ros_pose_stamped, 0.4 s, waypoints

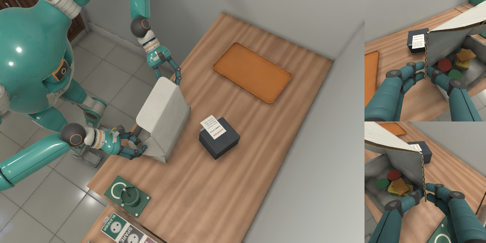R 609 -161 974, 67 37 -65, 61 -77 19, 0, tips 0 -8 145, 12 7 146, -12 8 147. L 609 121 976, 69 -35 -63, -57 -80 -19, 0, tips 0 8 145, 12 -8 146, -12 -7 147. Base. Camera 889 -422 1904, -18 39 -90, 92 40 -1
right_pose: {position: {x: 0.6094, y: -0.1614, z: 0.9740}, orientation: {x: -0.842, y: -0.339, z: -0.418, w: 0.052}}
right_gripper: {position: 0.0000}
right_thumb: {thumb_x: 0.0000, thumb_y: -0.0081, thumb_z: 0.1452}
right_index: {index_x: 0.0115, index_y: 0.0075, index_z: 0.1462}
right_middle: {middle_x: -0.0115, middle_y: 0.0078, middle_z: 0.1465}
left_pose: {position: {x: 0.6086, y: 0.1213, z: 0.9759}, orientation: {x: 0.848, y: -0.313, z: 0.425, w: 0.047}}
left_gripper: {position: 0.0000}
left_thumb: {thumb_x: 0.0000, thumb_y: 0.0083, thumb_z: 0.1454}
left_index: {index_x: 0.0115, index_y: -0.0077, index_z: 0.1464}
left_middle: {middle_x: -0.0115, middle_y: -0.0073, middle_z: 0.1467}
base: {forward: 0.0000, left: 0.0000, turn_left: 0.000}

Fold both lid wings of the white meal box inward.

right_pose: {position: {x: 0.6067, y: -0.1581, z: 0.9741}, orientation: {x: -0.853, y: -0.303, z: -0.422, w: 0.045}}
right_thumb: {thumb_x: 0.0000, thumb_y: 0.0021, thumb_z: 0.1408}
right_index: {index_x: 0.0115, index_y: 0.0002, index_z: 0.1437}
right_middle: {middle_x: -0.0115, middle_y: -0.0010, middle_z: 0.1429}
left_pose: {position: {x: 0.6062, y: 0.1181, z: 0.9748}, orientation: {x: 0.857, y: -0.282, z: 0.429, w: 0.042}}
left_thumb: {thumb_x: 0.0000, thumb_y: -0.0021, thumb_z: 0.1406}
left_index: {index_x: 0.0115, index_y: -0.0002, index_z: 0.1435}
left_middle: {middle_x: -0.0115, middle_y: 0.0007, middle_z: 0.1427}
base: {forward: 0.0000, left: -0.0001, turn_left: 0.000}
